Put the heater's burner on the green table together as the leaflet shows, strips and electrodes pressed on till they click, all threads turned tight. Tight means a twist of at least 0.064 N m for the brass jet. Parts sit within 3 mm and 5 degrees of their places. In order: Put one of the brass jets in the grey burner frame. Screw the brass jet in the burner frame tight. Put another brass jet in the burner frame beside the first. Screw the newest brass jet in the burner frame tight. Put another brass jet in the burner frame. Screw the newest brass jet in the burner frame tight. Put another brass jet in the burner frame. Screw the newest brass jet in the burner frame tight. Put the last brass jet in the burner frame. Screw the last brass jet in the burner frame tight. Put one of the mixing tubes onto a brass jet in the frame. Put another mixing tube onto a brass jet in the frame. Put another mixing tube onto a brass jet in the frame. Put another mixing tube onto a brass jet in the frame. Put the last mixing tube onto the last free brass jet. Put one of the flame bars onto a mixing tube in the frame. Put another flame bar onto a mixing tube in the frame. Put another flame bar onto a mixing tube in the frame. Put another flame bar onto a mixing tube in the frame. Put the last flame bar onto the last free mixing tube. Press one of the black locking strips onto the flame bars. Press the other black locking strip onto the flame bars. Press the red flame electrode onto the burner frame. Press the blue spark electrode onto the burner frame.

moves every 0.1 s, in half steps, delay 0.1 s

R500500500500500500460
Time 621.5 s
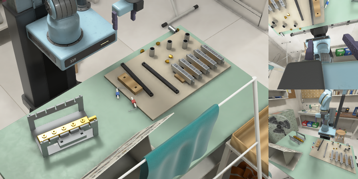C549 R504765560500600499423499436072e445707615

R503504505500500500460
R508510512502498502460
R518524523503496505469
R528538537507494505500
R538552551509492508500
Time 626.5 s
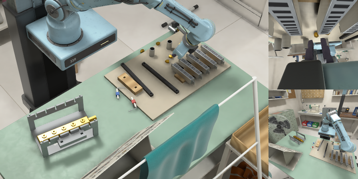C549 R554832587459587527445500417019e504751588

R493514505e497502491
R487526506
R484532510
R487528508
R491518505
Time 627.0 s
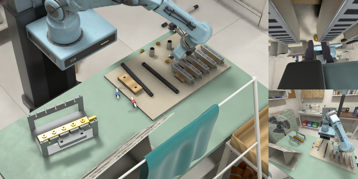C549 R552837588459587527445500416019e504752586

hold
R498502500
R498500498498498500481
hold
R500500500500500500500
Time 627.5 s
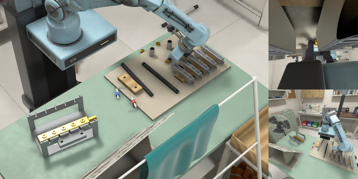C549 R550839589458587527445500416016e504752586

hold
hold
hold
hold
hold
R500488500
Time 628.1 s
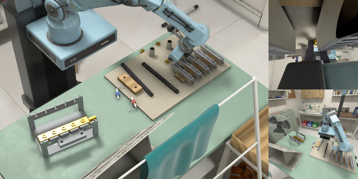C549 R550839589458587527445500416013e504752586

R495476495498494498500
R480470476493478491500
R461468455491460480500
R440476433491442470500
R428486419490430464500
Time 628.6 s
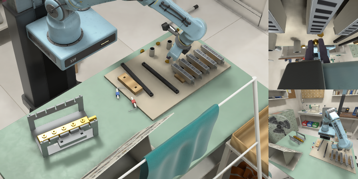C549 R546833583462591517460500408013e498744586

R425492414494426461500
R425492414499426459500
R432492424504434464500
R440492433507440469500
R448494438511446471500
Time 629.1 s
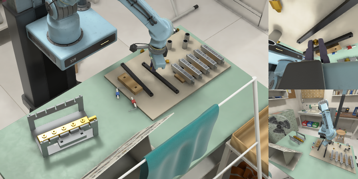C549 R526831562492600498526500404013e470728580

R448494438515448474500
R448494438516448478500
R447496440518448479500
R449496441522448479500e400558422
R448496438523448482500e399582416
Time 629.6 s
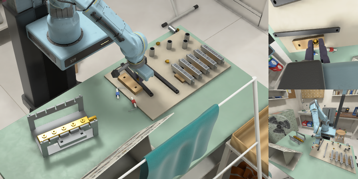C549 R511829545513598512570500429013e444731564

R448496438525448484500e406600417
R447498440524448488500e429606425
R448502438526446490500e456606436
R451516443525450494500e484596449
R461540455523460498500e511578461
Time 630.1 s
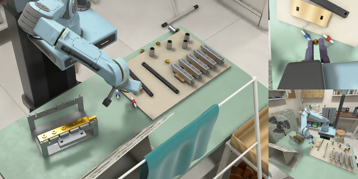C549 R496828529513590541596499471013e422757544

R474552471516472499500e521558473
R490546486508484501500e517536485
R498526498
R502512500
R500504500
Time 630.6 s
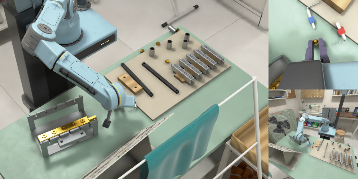C549 R490838522504584554600500493013e424770537

hold
hold
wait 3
R500504502
R500510502
R500512502
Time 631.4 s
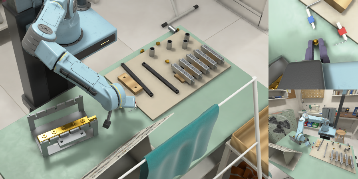C549 R490839522504584554600500493013e424771537

R500510500
R500506500
R500502500498500500510
R500500500498500500508
hold
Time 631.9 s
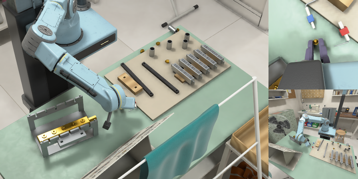C549 R490841522504585553600500493016e424772537

hold
hold
hold
R498500500496496499500
R496498499490490500500
R496500497478480500500
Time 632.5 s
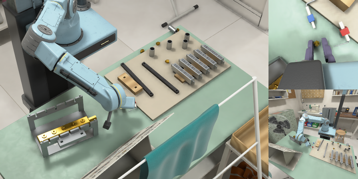C549 R490841522503586551600500495022e424771537

R499502496468470499500
R501502496458460495500
R503504494451454490500e488460520
R503502494455458488500
R501502494464466488500
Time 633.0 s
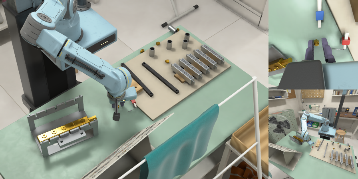C549 R490841521495598517596500529022e424762541

R501500496473474489500
R500500500485484493500
R504500501
R504502501498498500478
R502502500
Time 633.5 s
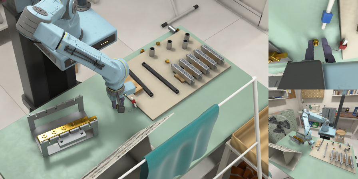C549 R490841520500600499589501545021e420757544

hold
hold
hold
hold
hold
